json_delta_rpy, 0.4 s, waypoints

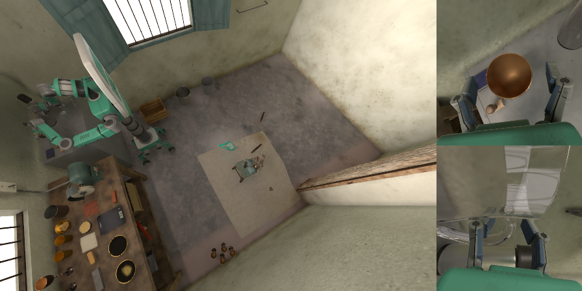R 732 -443 1069, 100 -7 0, -1 -21 98, 44. L 688 -87 1100, 65 -30 -70, -42 -91 0, 104. Base. Camera -416 1308 2349, -20 -32 -93, -86 52 1

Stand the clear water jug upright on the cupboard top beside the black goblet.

{"right": {"position": {"x": 0.7, "y": -0.3, "z": 1.0}, "rotation": {"roll": -0.1, "pitch": 0.0, "yaw": -0.1}, "grip": 0.00}, "left": {"position": {"x": -56.2, "y": 41.2, "z": 62.6}, "rotation": {"roll": -0.2, "pitch": -0.1, "yaw": -0.4}}, "base": {"forward": 0.5, "left": 0.0, "turn_left": 0.0}}
